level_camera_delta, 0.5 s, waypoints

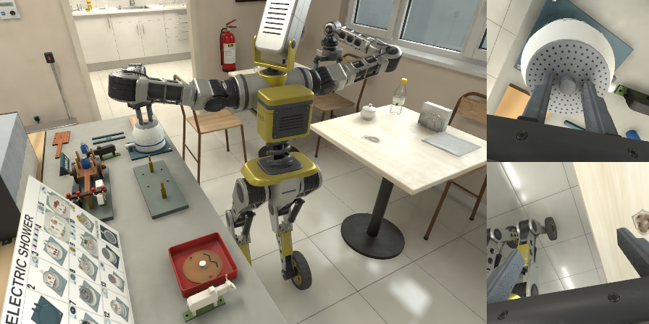R 397 456 1482, 0 100 0, 94 0 35, 110. L -420 563 1204, 0 100 0, -69 0 -72, 34. Base. Camera 697, 0 54 84, 100 1 0

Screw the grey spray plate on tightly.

R500500500 L500501500500377500500 B500500500
